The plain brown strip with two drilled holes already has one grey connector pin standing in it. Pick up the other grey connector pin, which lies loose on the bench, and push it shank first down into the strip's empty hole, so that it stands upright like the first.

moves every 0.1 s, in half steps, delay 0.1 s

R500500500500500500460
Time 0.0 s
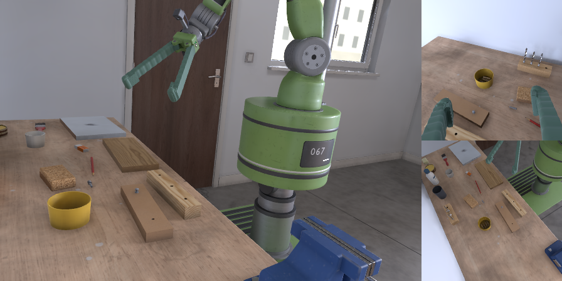C517 R463539478458564435413494549140e553407537

R492508497500494500460
R482520492499486498460
R470534488497478497500
R463544487497472497460
R458548486496468495460
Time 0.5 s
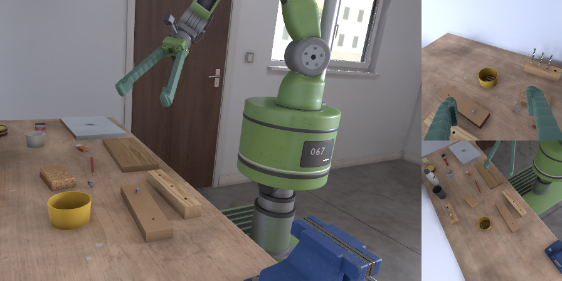C517 R459544476468564430408496538120e543411538

R458548486496468495460
R458550486495468498460
R460548486496468500460
R461550488497470499460
R461550488497470497460
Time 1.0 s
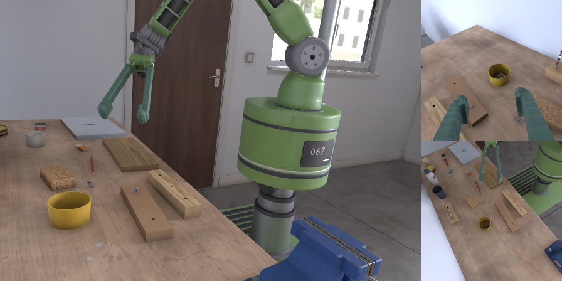C517 R447558472495562422400500507082e515430539

R461550488495468498460
R459550488496468500460
R461550488498470501461
R463550487498470501500
R463552489498470501500
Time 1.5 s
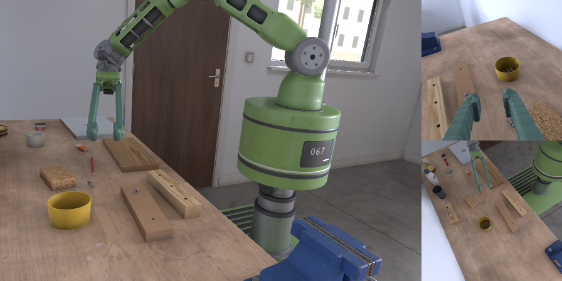C517 R437572469522560423403503475037e494457537

R464554491498472501500
R467552492497474503500
R473550491497478503500
R481546495497484503500
R486536497495490504500
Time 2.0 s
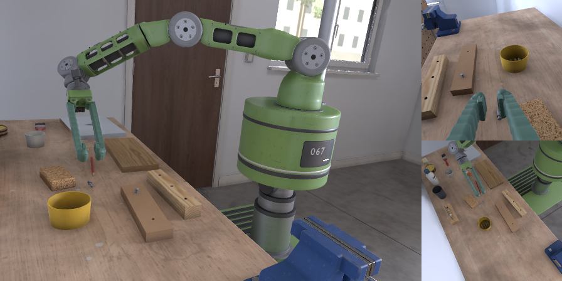C517 R429587467542559431413503450020e483495532

R491522499495494504500
R496510500
hold
hold
hold
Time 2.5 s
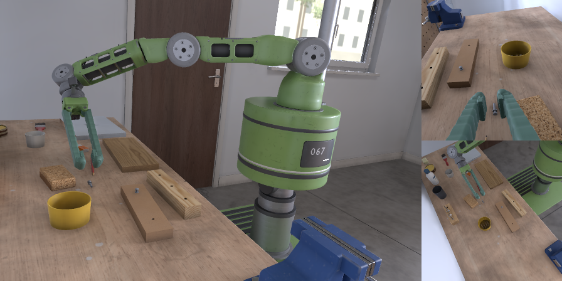C517 R428591467543559432416500446020e482511532

hold
R502512495
R506526489
R507532486
R506528489
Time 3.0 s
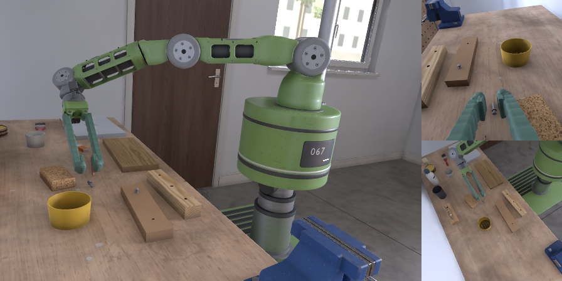C517 R428595465543559431415500447020e482512531

R505524491
R502520495
R499516498
R500508500
R499504498
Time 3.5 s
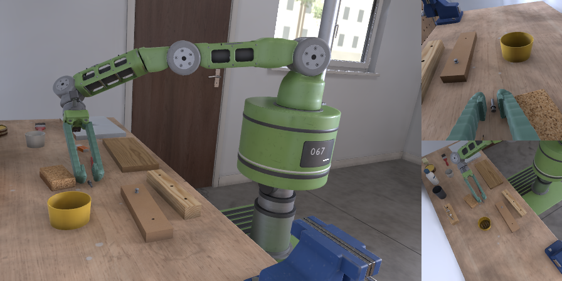C517 R429601464543559431415500447020e483517530

R497502499
R497506499
R500508500
hold
hold
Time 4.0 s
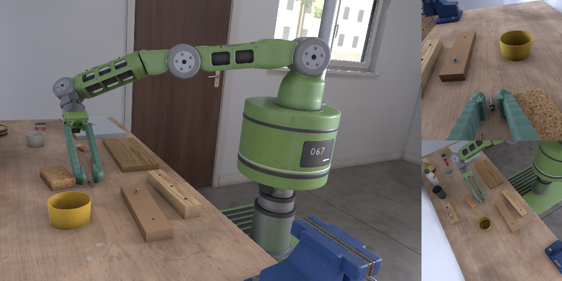C517 R429601463543559431415500447020e483519530

R500504500500500500490
R500504500500500500490
R500504500500500500490
hold
hold
R499504498500500500483
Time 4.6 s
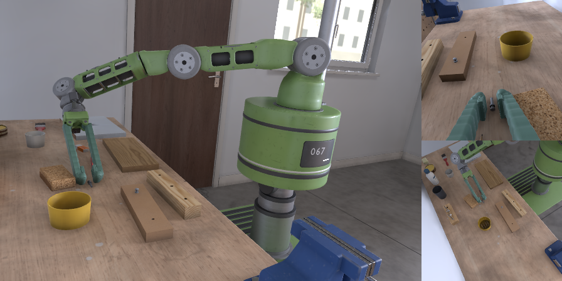C517 R429601464543558431415500447017e483520530

hold
hold
hold
hold
hold
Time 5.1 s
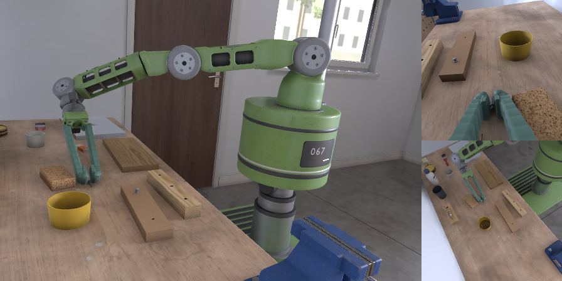C517 R429601463543558431415500447007e483520530

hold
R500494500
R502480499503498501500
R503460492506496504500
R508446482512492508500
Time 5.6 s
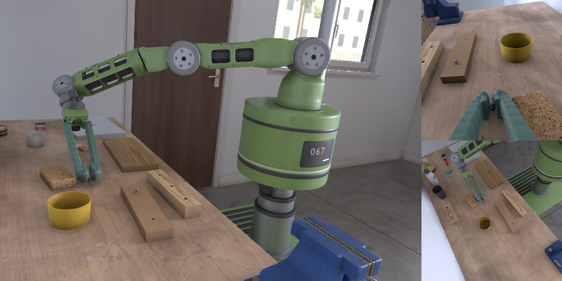C517 R429598463543559432416500446007e483517530

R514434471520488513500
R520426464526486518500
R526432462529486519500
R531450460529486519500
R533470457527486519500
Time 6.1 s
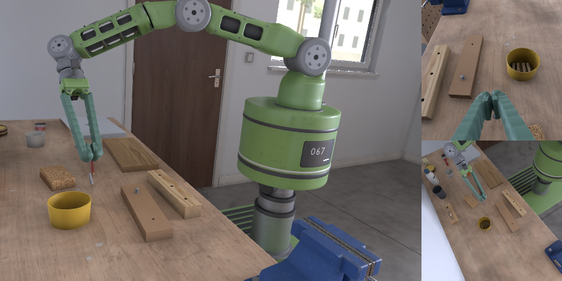C517 R434581454540577451422500437000e487483518

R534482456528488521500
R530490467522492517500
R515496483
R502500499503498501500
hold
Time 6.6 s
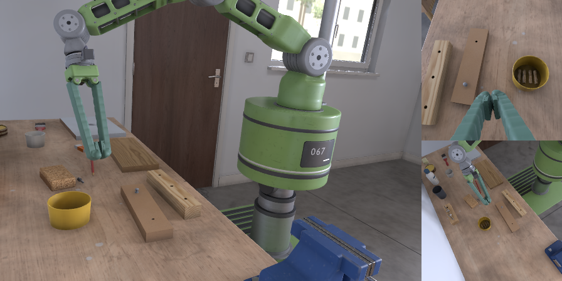C517 R441577446531590468427501432000e497465505

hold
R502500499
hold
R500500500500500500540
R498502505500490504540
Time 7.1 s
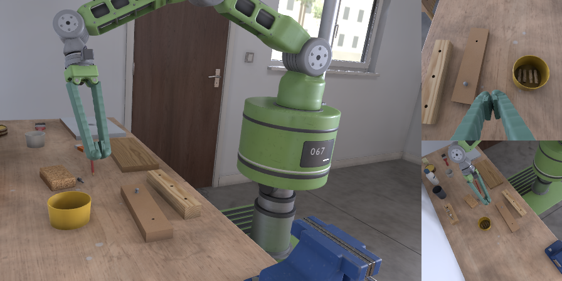C517 R441577446532589468427502432000e497465505

R493506514500476511540
R488510520500464515540
R485512523499454520540
R484512526500448522535
R482512526502446521500
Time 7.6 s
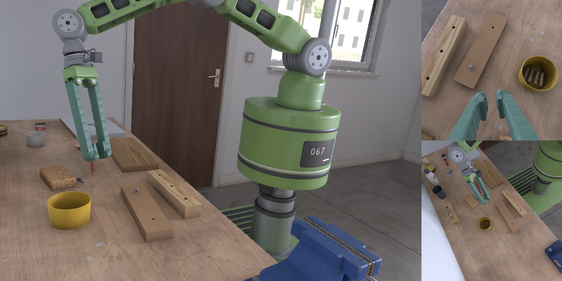C517 R438580451528593477452493413021e497465504

R481512527502446521500
R479514528502446521500
R479512528501446519500
R478512526503446518500
R477514524503446518500
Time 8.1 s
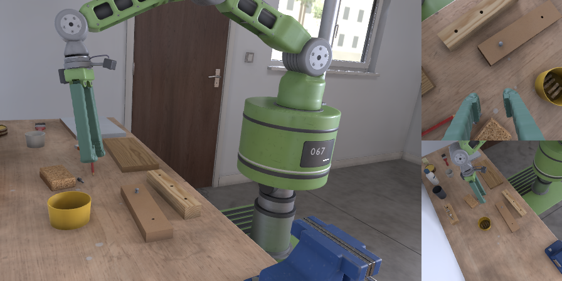C517 R433583458518598490504489401043e498464503

R477512524503446518500
R475516525502446516500
R475524523504446516500
R478530520503452514500
R482532516503460512500
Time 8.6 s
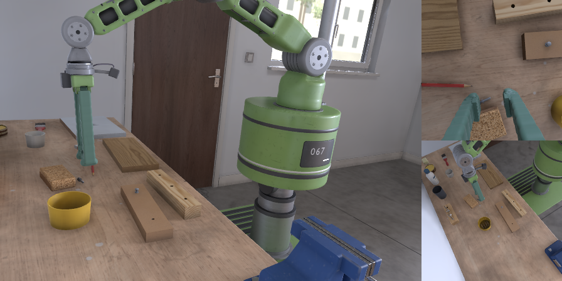C517 R426588465506600499554496416043e500463502

R485530512502470510500
R490526508500478506500
R493516505500488504500
R497506503501496502500
hold
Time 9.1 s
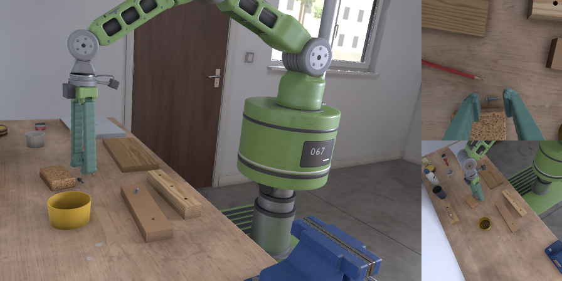C517 R423595468500600500571500430043e499463502

hold
R499516498
R499530496
R499536496
R499530498
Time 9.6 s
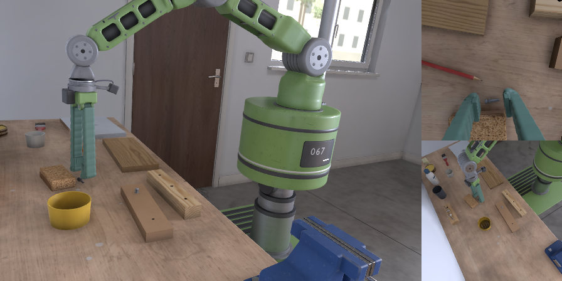C517 R423599467500600500571500430043e498466501

R500522500
R497514499
R500508500
hold
hold
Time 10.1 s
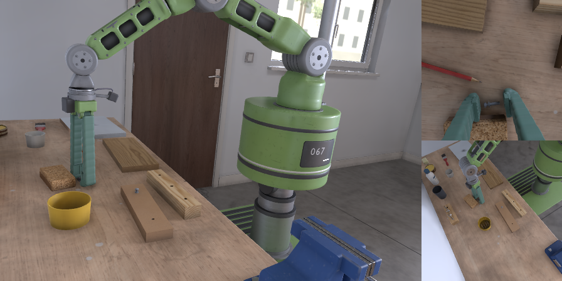C517 R423604467500600500571500430043e497469501

hold
R500500500500500500484
hold
hold
hold
hold
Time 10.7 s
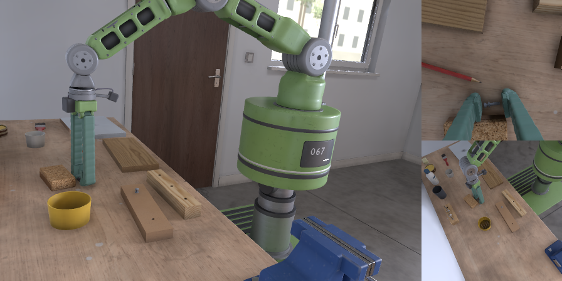C517 R423603467500600500571500430033e497469501

hold
hold
hold
R506502493
R512500487
R520502479
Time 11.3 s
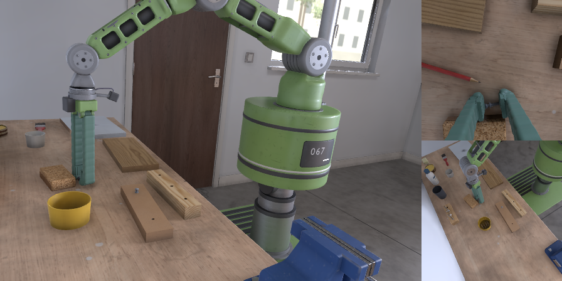C517 R424603466500600500571500430027e497469501

R525502475
R526502474
R528502474
R528502474
R526500474
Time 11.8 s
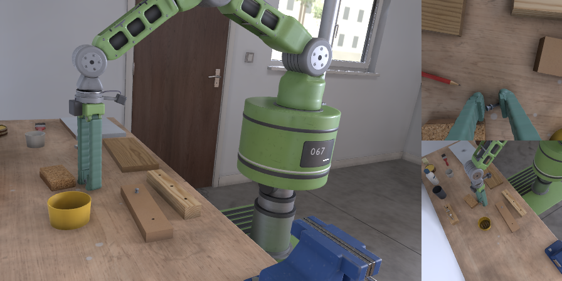C517 R431603459500600500571500430027e501466497

R526498473500508500500
R524498473500518500500
R521500477499528498500
R517500478499532498500
R513500480500532500500
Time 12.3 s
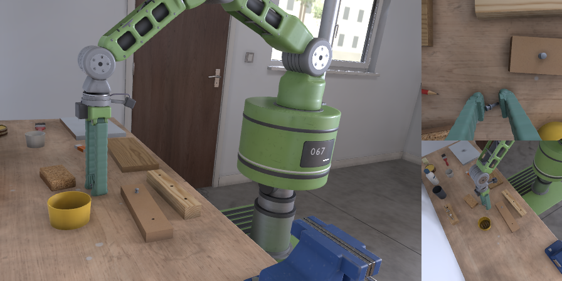C517 R437603452500600500559500419027e504464493

R512500480498530501500
R509500484498526501500
R505500490500518500500
R502500495499510498500
hold
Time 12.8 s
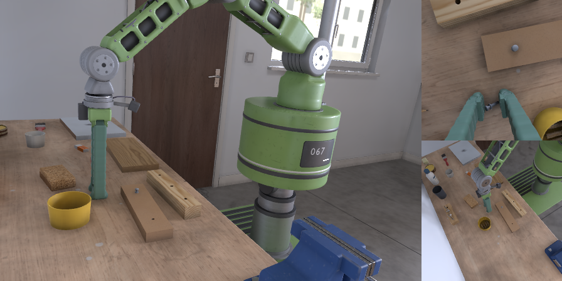C517 R440603448500600500539500408027e506464490

R500500500500500500500
hold
hold
hold
hold
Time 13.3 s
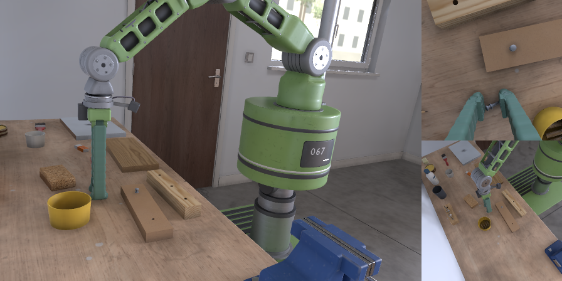C517 R440603448500600500538500408027e506464490

hold
hold
hold
hold
hold
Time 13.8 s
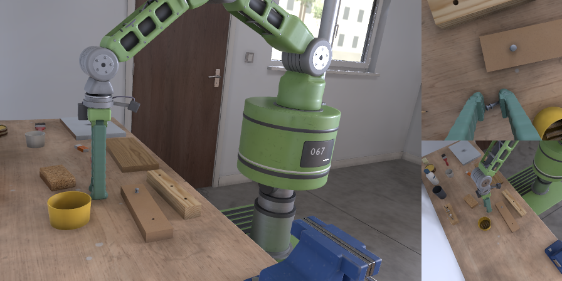C517 R440603448500600500538500408027e506464490

hold
R498500501500500500509
hold
hold
hold
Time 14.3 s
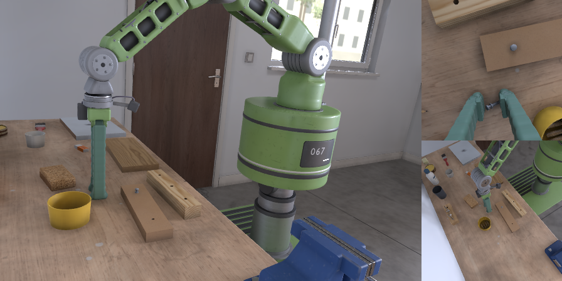C517 R439603448500600500538500408030e505464490

hold
hold
hold
hold
hold
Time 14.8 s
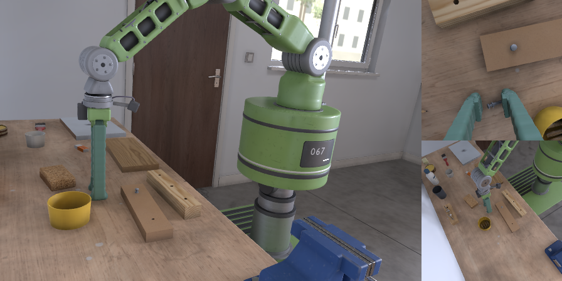C517 R439603448500600500538500408036e505464490

R500498500
R500494500
R500486500
R502480499499502498500
R503480501497512493500
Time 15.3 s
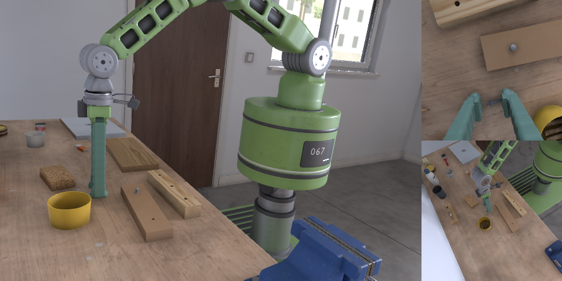C517 R439601448500600500538500408036e506463490

R501482502495522487500
R501478504492532480500
R504472505490540474500
R502472506486542471500
R501472504486542471500
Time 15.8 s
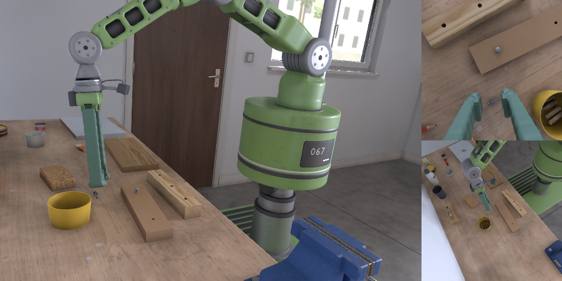C517 R440595449516598491510489401036e502465495

R501478504486542471500
R501482502486542469500
R497488503486542469500
R497494503486540469500
R499498503486540469500
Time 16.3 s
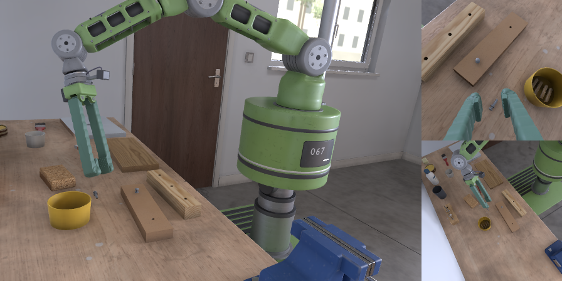C517 R440589450534588468466480408036e494473505

R496502501487540467500
R494506502487538467500
R494510500485538467500
R494512500485538467500
R492516501485538467500
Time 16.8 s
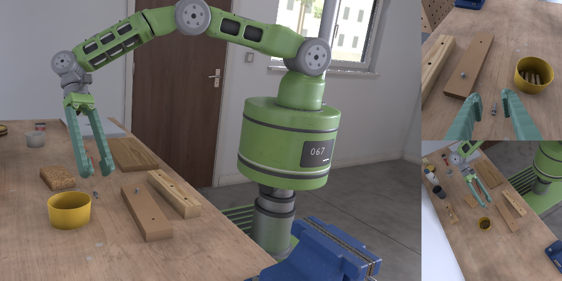C517 R439591450543570443430486430036e487486516

R490514502486532471500
R493510503489526477500
R494506500493520481500
R496506500495512487500
R497504499498506494500
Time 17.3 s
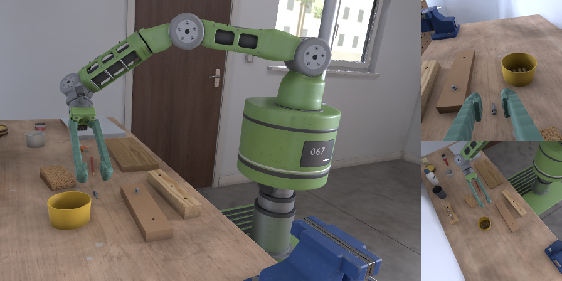C517 R437593450541554426413499451036e484497524

hold
hold
hold
R504512494500500500485
R508522488
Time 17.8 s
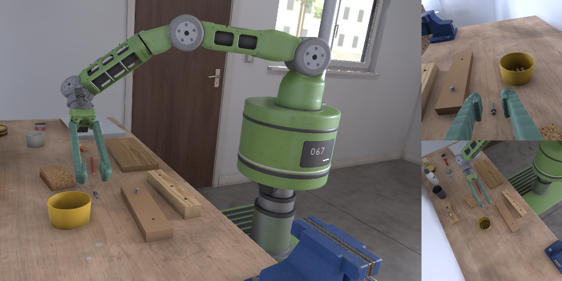C517 R437594450540553425412500453036e483498525

R507528486
R503526492
R503520497
R501514497
R499510498
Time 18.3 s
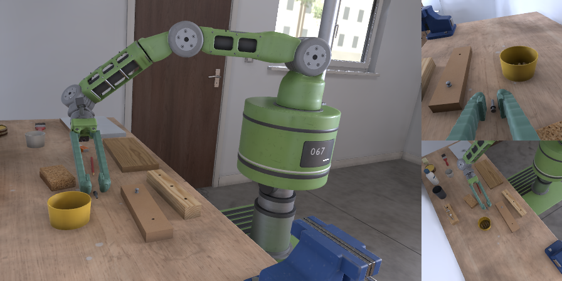C517 R438601448541553425412500452021e483502523

R500508500
hold
hold
R500506500500500500490
R500506500500500500490
R500506500500500500490
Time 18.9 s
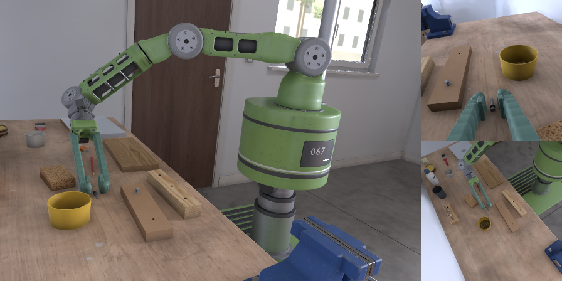C517 R438601448540553425412500452021e483504523

hold
hold
R500506500501500502490
R500506500501500502494
R500506500500500500494
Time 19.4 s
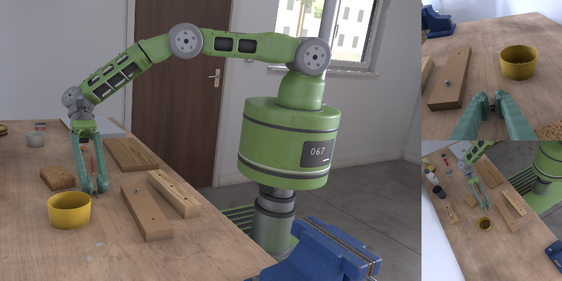C517 R438601448540553425412500452011e483504524

R500506500500500500494
R499506498500500500495
hold
hold
hold
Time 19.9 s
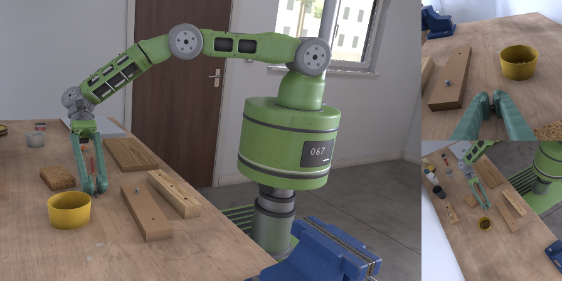C517 R438601448541552425412500452007e483504524

hold
R500494500
R501482497503500501500
R505462491507496506500
R511446485513490510500
R516434476521486515500
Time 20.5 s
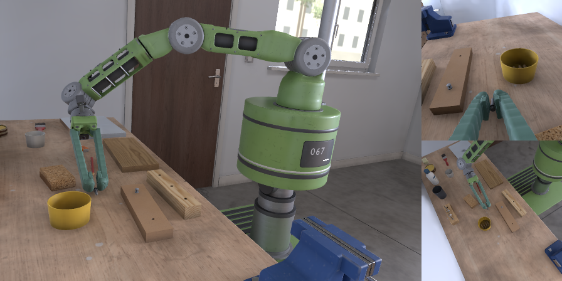C517 R439597447540555427413499451007e484498522

R521430472524484518500
R527438470527484519500
R529458471527484519500
R529474471529486519500
R531484470530486521500
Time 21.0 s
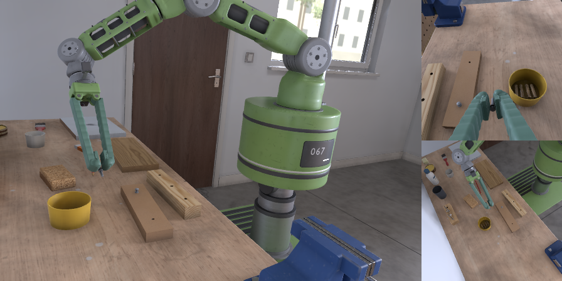C517 R445581440538576447420497440007e493470510

R534492472528486521500
R534498472528488521500
R532502472528488521500
R535504473528486521500
R537504473526486522500
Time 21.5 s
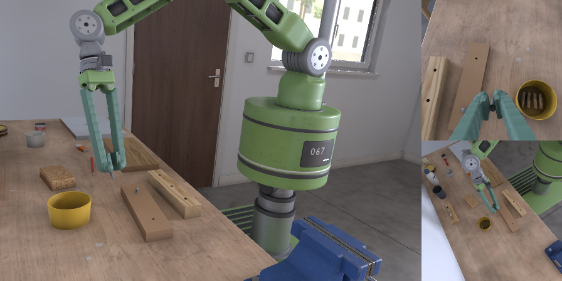C517 R454579432526593473429499430007e506456496

R537504473524488523500
R539504474525488525500
R539506474525486525500
R539506474523486525500
R537506475523488525500
